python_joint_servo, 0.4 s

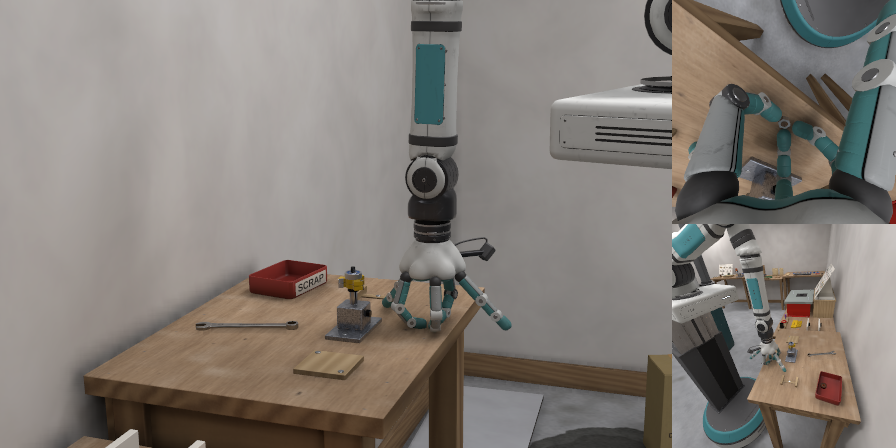R joints -19 57 121 4 2 -78, 408 123 -1, 0 0 -100, -5 100 0, 21, tips 0 -18 132, 113 -36 129, 11 15 132, -11 15 132, -112 -37 130. Torso joints 876. Base. Camera -380 1311 498, 62 -75 -22, -77 -64 -2
arm.servo_j([-0.337, 0.990, 2.120, 0.072, 0.034, -1.358])
arm.gripper.move(0.021)
arm.move_thumb(0.000, -0.018, 0.132)
arm.move_index(0.113, -0.036, 0.129)
arm.move_middle(0.011, 0.015, 0.132)
arm.move_ring(-0.011, 0.015, 0.132)
arm.move_little(-0.112, -0.037, 0.130)
torso.move(0.876)
base.move(0.000, 0.000, 0.000)

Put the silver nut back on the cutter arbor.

arm.servo_j([-0.337, 0.993, 2.119, 0.077, 0.033, -1.365])
arm.gripper.move(0.006)
arm.move_thumb(0.000, -0.011, 0.133)
arm.move_middle(0.006, 0.008, 0.132)
arm.move_ring(-0.007, 0.009, 0.132)
arm.move_little(-0.113, -0.037, 0.129)
